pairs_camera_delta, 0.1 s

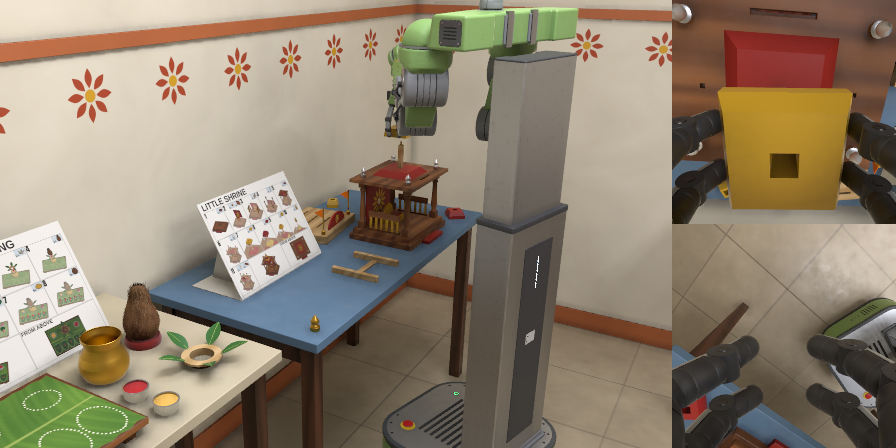R 698 -200 2461, 0 94 34, 20 33 -92, 30, tips 19 -23 147, 18 23 147, -18 23 146, -18 -23 146. L 219 -320 2406, 0 94 33, -48 29 -83, 75, tips 19 45 147, 18 -45 147, -18 -45 147, -18 46 147. Base. Camera 895, 0 -94 -34

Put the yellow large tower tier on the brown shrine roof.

R: position x=+0 y=+0 z=-1 rotation rx=+0.0 ry=+0.0 rz=+0.1 grip=+1 thumb thumb_x=+0 thumb_y=+0 thumb_z=+0 index index_x=+0 index_y=+1 index_z=+0 middle middle_x=+0 middle_y=+0 middle_z=+0 ring ring_x=+0 ring_y=+0 ring_z=+0 | L: position x=+5 y=+12 z=+11 rotation rx=+0.8 ry=+1.9 rz=+0.7 grip=-15 thumb thumb_x=+0 thumb_y=-13 thumb_z=-1 index index_x=+0 index_y=+20 index_z=-2 middle middle_x=+0 middle_y=+20 middle_z=-2 ring ring_x=+0 ring_y=-21 ring_z=-2 | base forward=+0 left=+0 turn_left=+0.0
